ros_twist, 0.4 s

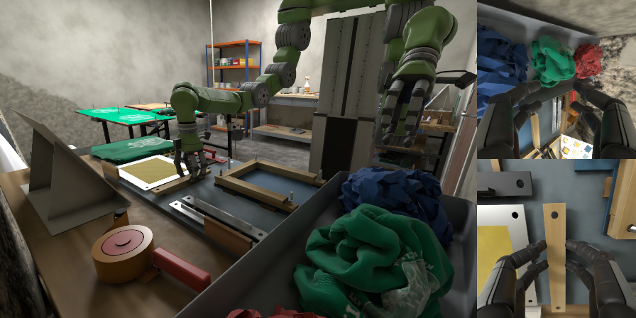R 619 -244 44, 0 0 -100, -3 100 0, 25, tips 18 -21 146, 18 20 147, -18 21 146, -18 -20 147. L 520 289 253, 65 1 -76, 76 1 65, 49, tips 18 33 146, 18 -32 146, -18 -32 146, -18 33 146. Base. Camera 1051 349 356, -71 -62 -33, -66 75 -1

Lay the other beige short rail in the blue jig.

right_twist: {linear: {x: 0.001, y: -0.001, z: 0.032}, angular: {x: 0.00, y: 0.00, z: 0.00}}
right_gripper: {position: 0.009}
right_thumb: {thumb_x: 0.000, thumb_y: 0.027, thumb_z: -0.017}
right_index: {index_x: 0.000, index_y: -0.039, index_z: -0.028}
right_middle: {middle_x: 0.000, middle_y: -0.036, middle_z: -0.026}
right_ring: {ring_x: 0.000, ring_y: 0.039, ring_z: -0.026}
left_twist: {linear: {x: 0.000, y: 0.000, z: 0.000}, angular: {x: 0.00, y: 0.00, z: 0.00}}
left_gripper: {position: 0.049}
left_thumb: {thumb_x: 0.000, thumb_y: 0.000, thumb_z: 0.000}
left_index: {index_x: 0.000, index_y: 0.000, index_z: 0.000}
left_middle: {middle_x: 0.000, middle_y: 0.000, middle_z: 0.000}
left_ring: {ring_x: 0.000, ring_y: 0.000, ring_z: 0.000}
cmd_vel: {linear: {x: 0.000, y: 0.000}, angular: {z: 0.000}}
